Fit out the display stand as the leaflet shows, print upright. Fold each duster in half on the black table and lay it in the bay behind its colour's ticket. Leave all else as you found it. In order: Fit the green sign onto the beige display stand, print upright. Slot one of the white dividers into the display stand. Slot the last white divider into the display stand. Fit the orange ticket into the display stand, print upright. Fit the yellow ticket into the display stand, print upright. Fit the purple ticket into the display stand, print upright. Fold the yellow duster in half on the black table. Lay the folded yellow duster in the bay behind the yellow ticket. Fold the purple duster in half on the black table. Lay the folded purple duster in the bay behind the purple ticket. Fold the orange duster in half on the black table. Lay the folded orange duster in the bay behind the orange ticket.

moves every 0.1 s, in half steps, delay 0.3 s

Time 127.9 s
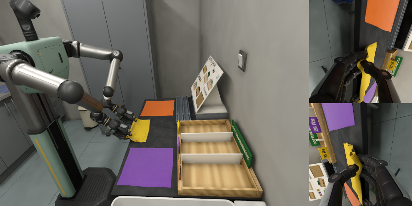C527 R439669476573567492433574508000t500491644i523499645m500508648r477499645e403566421 L443669517573568492568427493000t500508645i523502645m500491649r477502645e420565577

R493426502511508528500t500511495i500498499m500489495e477508458 L510428497510510525500t500485493r500502499
R489418500512512530500t500512494i500498499m500488495r500497499e492492480 L513420498514512526500m500515494r500502499
R487418502514516531500e513456498 L513422498516514527500
R485420505514520531500e528424512 L513422498516516527500
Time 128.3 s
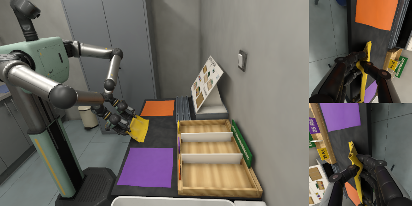C527 R438658477562579494423562514000t500492644i523498644m500509648r477498645e397568411 L445657517562578492577437486000t500507645i523504644m500490649r477503644e420560586

R485426512512522530500e532406524 L515428501515518524500
R484434522513526524500e530410530 L521438508517524519500e500456511
R482444532513530517500e525420537 L525448513516530514500e497460514
R479456539512532513500e522428544 L527456514516532510500e500464513
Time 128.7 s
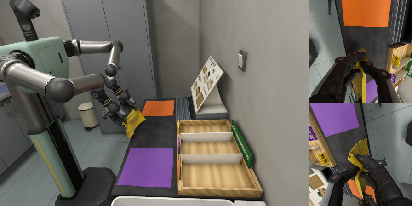C527 R435642478542591496414541530000t500493644i523496644m500509648r477498645e402554411 L448642516546589495584455470000t500506645i523504644m500490649r477503644e422547587

R482462543513534511500e519434547 L527462514514532507500
R484464543514536509500e515434552 L529464515515532505500
R485464546512536509500e511434551 L528464512515534505500
R485464546512534509500i500499500e506436553 L526464511514534507500
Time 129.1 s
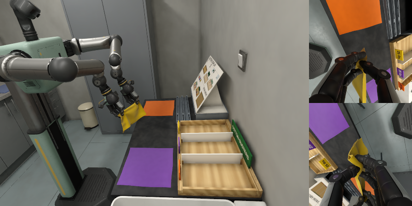C527 R431632485532595497420528553000t500493644i523496644m500509649r477497645e406538420 L453632519537593496578467446000t500506645i523504644m500490649r477503644e421539590

R487464546512534509500e502440548 L524464511512534507500
R490464545510536508500e499444549 L521464508512534507500
R491464548510536508500e499460544 L521464506512534507500
R492468544510532508500e500480536 L518468504511532506500
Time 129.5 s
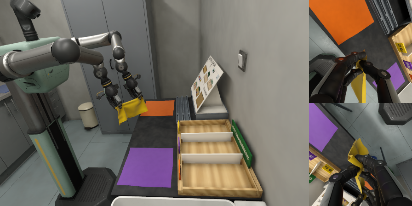C527 R429624495525597497436518575000t500493644i523496644m500509649r477497645e408523431 L459625522531595497562477425000t500506645i523504644m500490649r477503644e421533591

R493472538508528507500e498478529 L514472503509528503500
R495478526504520506500e497478526 L510478502506520502500
R496486516503512503500e498488518 L504486501504512501500
Re500498506
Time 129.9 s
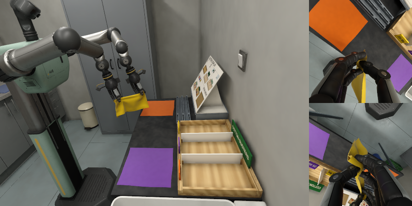C527 R428617505519598498456510589000t500493644i523496644m500509649r477497645e408516440 L464618523527596497543486411000t500506645i523504644m500490649r477503644e420527590

hold
hold
hold
hold
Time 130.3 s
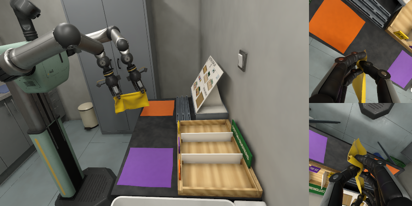C527 R428616508517598498461509592000t500493644i523496644m500509649r477497645e407514442 L464616524526597497538487408000t500506645i523504644m500490649r477503644e420526590

hold
hold
R497498497
hold
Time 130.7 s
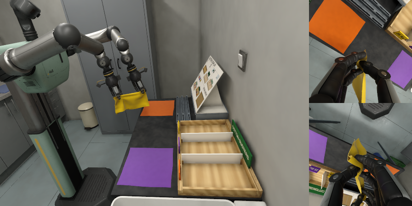C527 R428616507518598498461508592000t500493644i523496644m500509649r477497645e407514442 L465616524526597497538487409000t500506645i523504644m500490649r477503644e420526590

hold
hold
hold
B503500499
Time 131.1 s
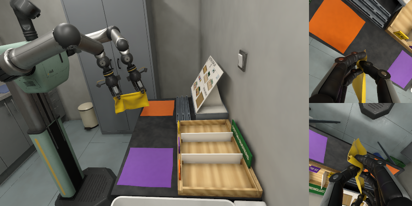C527 R428616507518598499461508591000t500493644i523496644m500509649r477497645e407514442 L464616524526597497538487409000t500506645i523504644m500490649r477503644e420526590

B509499497
B516498494
B523497492
B529497490
B535496488
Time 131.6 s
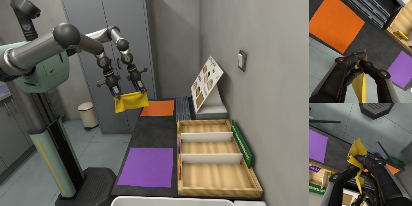C527 R429616506518598498461509592000t500493644i523496644m500509649r477497645e410514440 L466616522526596497538487408000t500506645i523504644m500490649r477503644e424526589

B539495486
L496496499500500500500 B544495485
B546495484
B549494483
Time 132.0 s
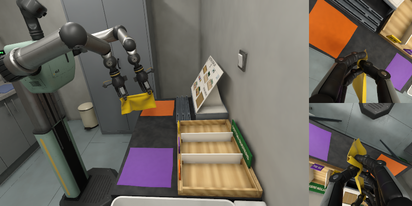C527 R443616499517598498464508593000t500493644i523496644m500509649r477497645e422514433 L480616514526597496535487407000t500506645i523504644m500490649r477503644e442526581

B550493483
B551494482
B553494481
B550494482
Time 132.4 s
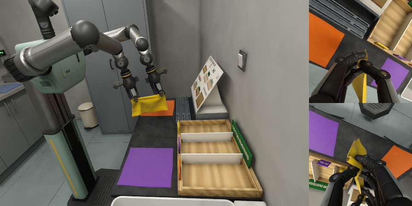C527 R462616488517598497469508595000t500493644i523496644m500509649r477497645e438514423 L501616501525597495530487406000t500506645i523504644m500490649r477503644e465526570

B548494484
B546494484
B543495485
B539495486
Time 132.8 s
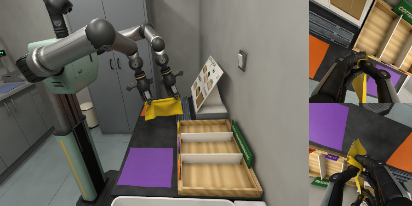C527 R483616474517598496474508596000t500493644i523496644m500509649r477497645e455514411 L522617485525597494525487404000t500506645i523504644m500490649r477503644e490526556

B534496488
L496498501 B528497490
B523498492
B516498495
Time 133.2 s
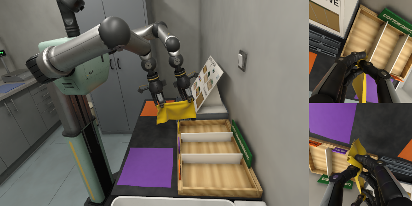C527 R499616462517598495478508597000t500493644i523496644m500509649r477497645e468514401 L538616472524597493521487403000t500506645i523504644m500490649r477503644e508526545

B510499497
hold
hold
hold
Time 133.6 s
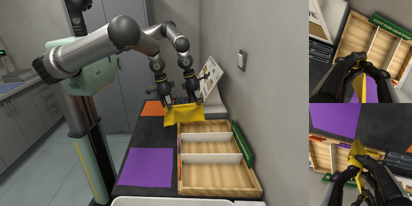C527 R507616456517598495480508598000t500493644i523496644m500509649r477497645e473514397 L546616465524597492519487403000t500506645i523504644m500490649r477503644e516526540

hold
hold
hold
hold
